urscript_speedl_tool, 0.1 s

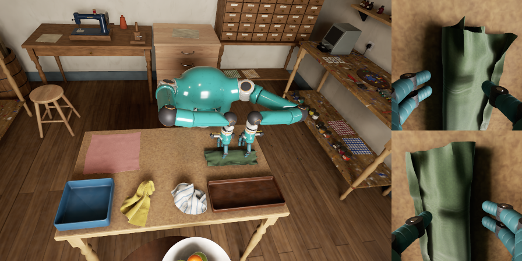R 213 953 850, -1 100 1, -12 -1 99, 67, tips 0 -42 145, 12 42 147, -12 42 147. L 338 952 865, -1 100 1, 14 1 -99, 68, tips 0 43 146, 12 -43 147, -12 -42 147. Base. Camera 1000, 5 69 72, 100 -7 0

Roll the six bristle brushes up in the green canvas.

speedl(in_tool([0.000, -0.016, 0.031, 0.00, 0.00, 0.00]), a=5) # right
rq_move(109) # right
set_thumb([0.000, 0.000, 0.000]) # right
set_index([0.000, 0.000, 0.000]) # right
set_middle([0.000, 0.000, 0.000]) # right
speedl(in_tool([0.002, 0.021, 0.033, 0.00, 0.00, 0.00]), a=5) # left
rq_move(117) # left
set_thumb([0.000, 0.010, 0.010]) # left
set_index([0.000, 0.000, 0.000]) # left
set_middle([0.000, -0.011, -0.010]) # left
set_base([0.000, 0.000, 0.00])
